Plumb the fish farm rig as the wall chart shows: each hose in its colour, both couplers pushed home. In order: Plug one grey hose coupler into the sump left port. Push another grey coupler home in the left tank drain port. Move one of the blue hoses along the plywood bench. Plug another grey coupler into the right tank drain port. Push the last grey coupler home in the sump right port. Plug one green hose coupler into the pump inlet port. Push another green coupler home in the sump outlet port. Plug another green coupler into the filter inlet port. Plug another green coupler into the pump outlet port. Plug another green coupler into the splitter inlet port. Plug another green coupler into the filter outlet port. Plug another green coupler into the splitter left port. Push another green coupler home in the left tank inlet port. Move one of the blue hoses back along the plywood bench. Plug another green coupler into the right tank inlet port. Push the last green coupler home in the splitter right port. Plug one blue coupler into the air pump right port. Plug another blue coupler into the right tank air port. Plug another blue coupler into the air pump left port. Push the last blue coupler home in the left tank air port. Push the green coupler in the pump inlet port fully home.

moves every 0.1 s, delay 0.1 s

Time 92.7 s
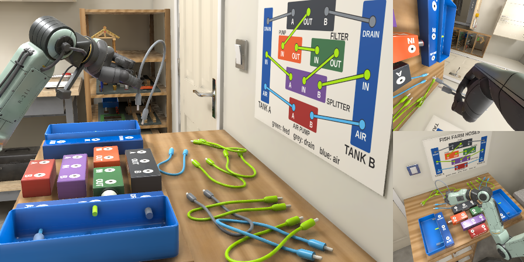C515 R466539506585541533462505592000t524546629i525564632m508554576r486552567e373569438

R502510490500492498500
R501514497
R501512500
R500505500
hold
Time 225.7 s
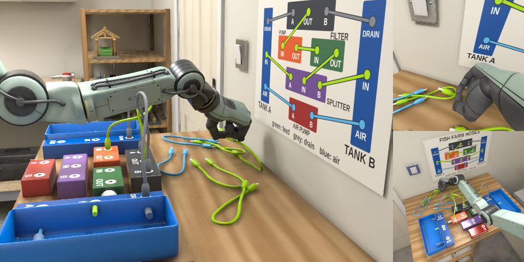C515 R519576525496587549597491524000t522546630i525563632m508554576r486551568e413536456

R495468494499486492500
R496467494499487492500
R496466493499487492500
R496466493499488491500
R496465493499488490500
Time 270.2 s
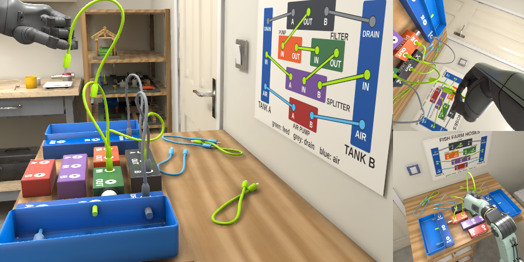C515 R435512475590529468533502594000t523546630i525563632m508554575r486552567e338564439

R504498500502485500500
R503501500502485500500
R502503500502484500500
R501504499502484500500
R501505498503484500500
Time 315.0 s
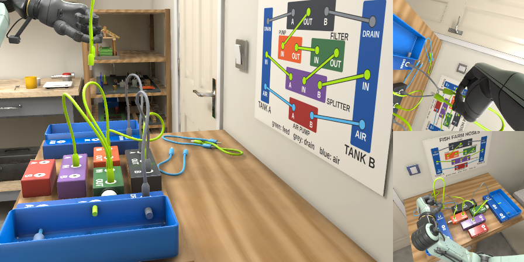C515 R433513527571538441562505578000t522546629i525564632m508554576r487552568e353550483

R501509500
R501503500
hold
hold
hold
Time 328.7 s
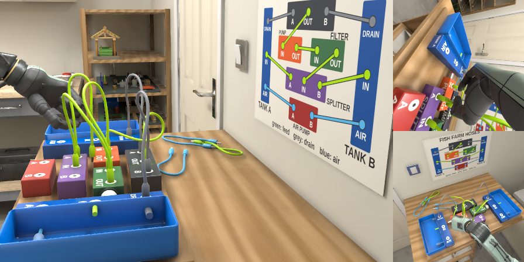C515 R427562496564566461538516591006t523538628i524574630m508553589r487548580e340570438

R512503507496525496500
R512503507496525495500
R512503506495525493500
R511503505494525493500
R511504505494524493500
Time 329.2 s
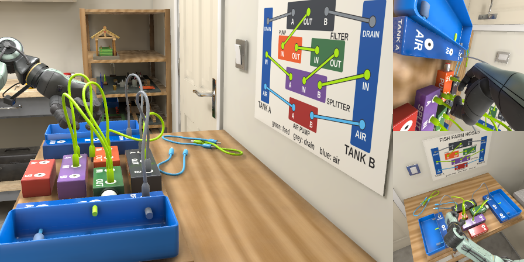C515 R433563498543555429579516560006t523538628i524574630m508553589r487548580e348565455

R511504504494524492500
R511503502494524492500
R509502501494523492500
R507502501494520493500
R505502498496515494500
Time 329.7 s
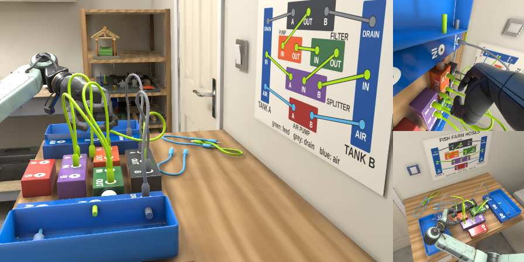C515 R436564498514541410598506518006t523538628i524573630m508553589r487548580e357556472

R503505492498508497500
R502506489499503499500
hold
Ri500501501
hold
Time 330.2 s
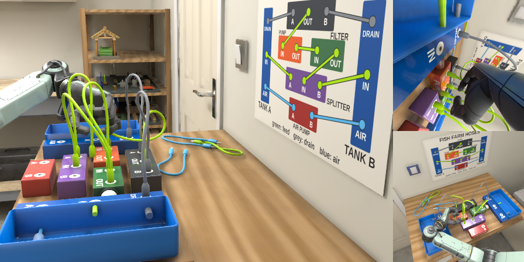C515 R437565495508539408599503510006t523538628i524574630m508553589r487548580e358555472

R500501499i499501500
R500502497500500501500i499501500
R501505492500500502500
R502506489500500503500
R502504488
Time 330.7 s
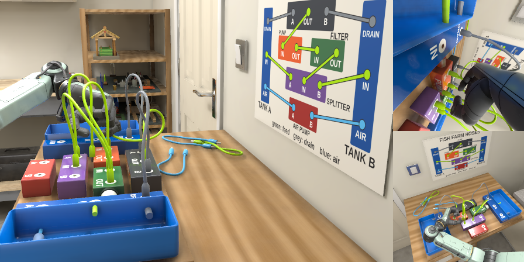C515 R437567493508540408599505510006t523538628i524575631m508553590r487548580e358557470

R501502488
R501502489
R501501492
R500500496i500499500
R500500498
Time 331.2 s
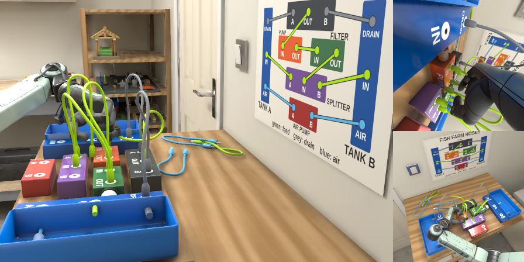C515 R438567489507540409599506510007t523538628i524575631m508553590r487548580e357558467

hold
Rt499501501i500499500
hold
hold
Rt499500500
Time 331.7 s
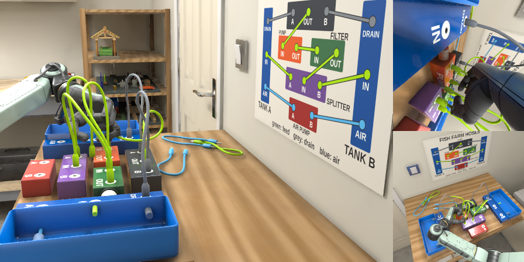C515 R438567488507540408599506510005t523539629i524574631m508553589r487548580e357558467

hold
R501500497
R502500492
R502501491i500499499
R501501494
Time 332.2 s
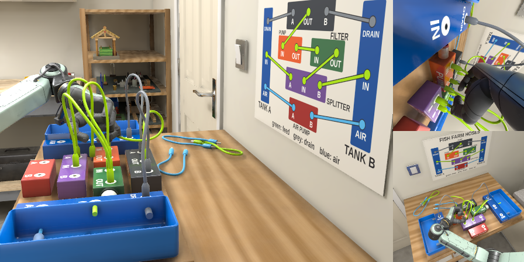C515 R438568487507540408599506510005t523539629i524574631m508553589r487548580e357559465

hold
Rt498499500
hold
hold
Rt498500499
R501500495
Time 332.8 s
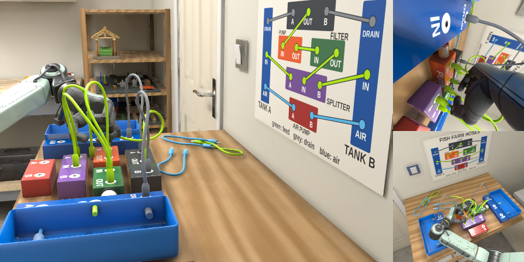C515 R438568486507540408599506510006t523538629i524574630m508553589r487548580e357559465

R501501490
R501502488
R501501490t498500501i500500501
hold
Rt497500501
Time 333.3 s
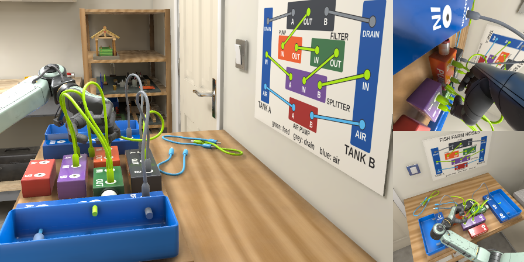C515 R438568485507540409599506510006t523538628i524574631m508553589r487548580e357560464

hold
hold
hold
Rt498503501i500497500
Rt499504501i501495500
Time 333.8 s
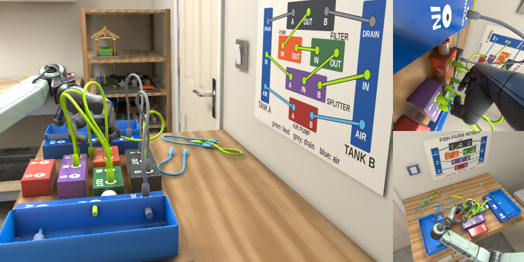C515 R438568485507540408599506510006t523538628i524574631m508553589r487548580e357560464

Rt499504500i501495500
Rt498504500i500497500
Rt498501499i500497499
Rt500509496i502490495m500500498r500500498
Rt499506497i501493496m500500499r500500499
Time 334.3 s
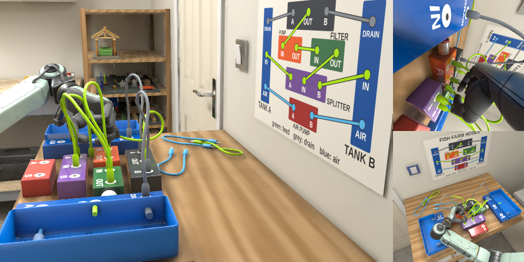C515 R438568485507540408599506510001t524541629i524571631m508553589r487548580e357560464

Rt501514493i503486492m500500497r500500497
Rt499504499i501496499m500499500r500500501
Rt500511495i502489495m500500498r500500498
Rt499502500i500499501m500500501r500500501
Rt500512495i501491496m500500498r500500498
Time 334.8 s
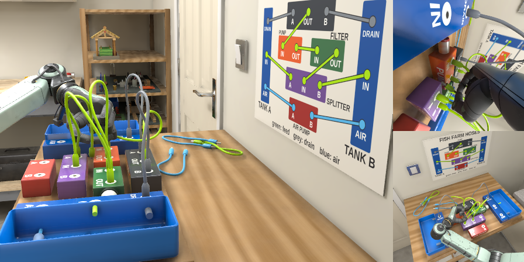C515 R438568484507540409599506510000t524548626i526562627m508552587r487549577e357560464

Rt498496502i499502503m500500503r500500503
Ri499499503
Ri500498502
Rt499499501i501497500
Rt500507498i501494497m500500499r500500499
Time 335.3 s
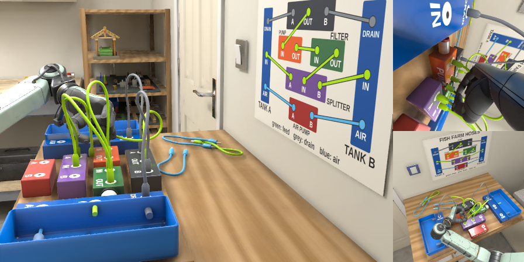C515 R438568484507540408599506510000t523544628i525561631m508552589r487548580e357560464

Rt501517492i503487491m500500496r500500496
Rt503525486i505480484
Rt503525486m500500496r500500496
Ri505480485m500500496r500500497
Rt503525485m500500496r500500497
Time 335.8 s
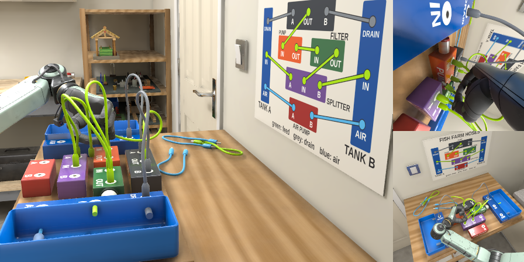C515 R438568484507540408599506510000t524546628i526559629m508553585r487549575e357560464

R501496495m500500496r500500497
R501486494m500500496r500501497
R501482501499497500500m500500496r500501497
R500485516499491500500m500500497r500501497
R497491532499486499500i505479483m500501497r500501497
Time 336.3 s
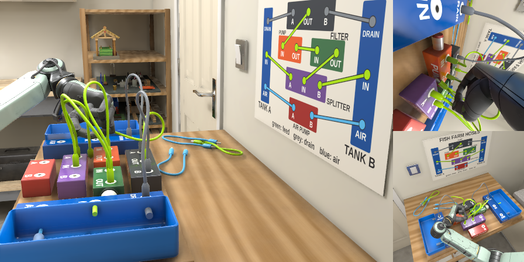C515 R439562485510539408599506513000t523547628i526560630m508553578r487550570e356559465

R493495544499484499500t503525484r500501498
R490497550498483500500r500502499
R489497551499483500500
R489498548499484499500t501515491i502489492
R489498545499484499500t501512493i502492494m500501498r499501498
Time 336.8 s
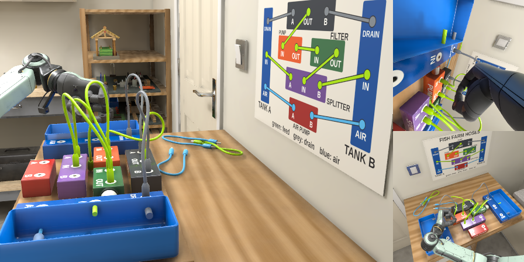C515 R435560511538536415590506543000t523547629i526560630m508554576r487552568e351557472

R491500536499486500500t501510494i502494495m500501497r499501497
R494503521500489500500t501511493i502493494m500501497
R497505508500493500500t500506496i500496497m500501497r500501497
Rt499500498i496502500m500501497
R501500500t499497500i496504502m500500501r500501500
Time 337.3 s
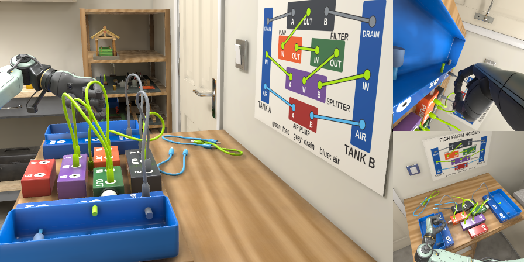C515 R432561524554535423580507560000t522548627i529561629m508556572r486552564e348558472

Rm500498505r500499504
Rm500498507r500498506
R499498496500500499500m500499506
R499493488500501497500t500497501i499505500m500499507r501498506
R498489478500501495500t500493501i498510500m499500507r500499507
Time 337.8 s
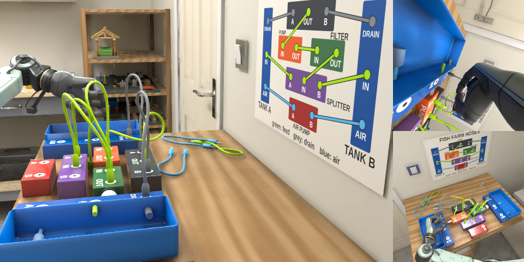C515 R432560523555534423580506560000t522546627i526564630m508553579r486550570e347559471

R497485469500501494500t500492501i498510500m499500507r500499507
R497482464499502492500m500500507r500499506
R497480460499503491500m500500503
R497479459499503491500t501500500m500500502
R496478459498503491500
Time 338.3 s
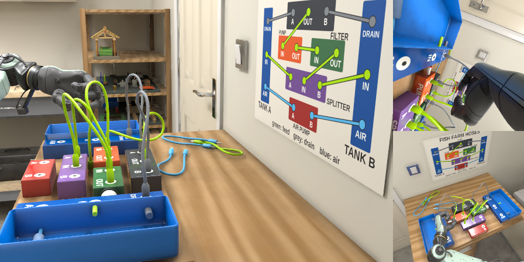C515 R431551507556528422582496558007t522537628i524575630m508553589r486548579e344564459

R496479459498503491500
R496479460499503491500
R496481463499503491500
R497486471498502492500
R500494480498502493500
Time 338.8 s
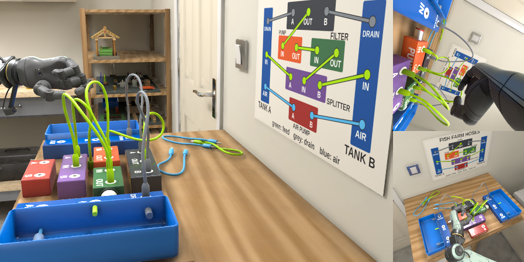C515 R429538483557516419582482554007t522538628i524575630m508553589r487548580e338570442

R504504488
R505509494
R502506498
hold
hold
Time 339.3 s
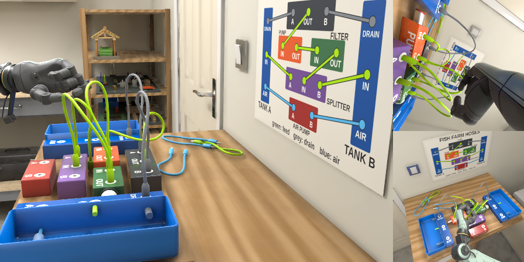C515 R430539478556513418582479553007t522538628i524575630m508553589r487548580e336570438

hold
R503505498t500501500
R505510495501500501500
R506510493
R506508493
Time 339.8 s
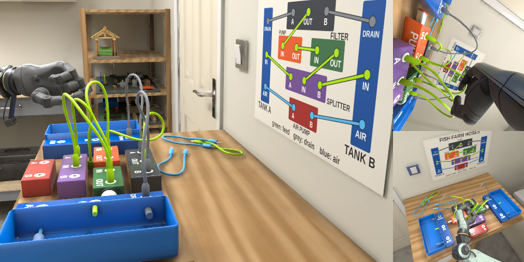C515 R431542476556514418582479553006t522539628i524575630m508553589r487548580e336570437

R505507494
R504505495
R503503497
R501501499
hold
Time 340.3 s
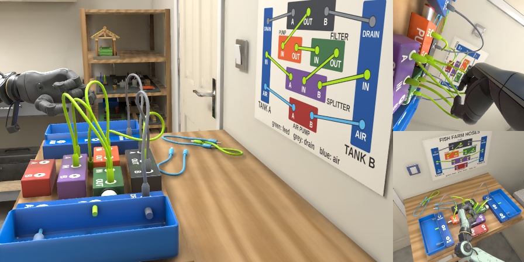C515 R433545474556514418582479553006t522539628i524575630m508553589r487548580e335571435

hold
Rt500502500i500498500
Rt500504500i500496500
hold
Ri500496500
Rt500502500i501496500
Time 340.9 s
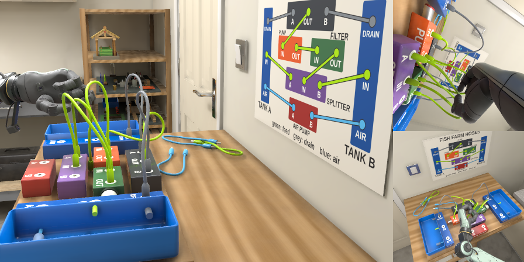C515 R433545474556514418582479553000t523542628i524571631m508553589r487548580e335571435

Rt500502500i501496500
Rt500503500i501496500
Rt500503500i500496500
Rt500504500i500496500
Ri500495500
Rt500505500i501494499
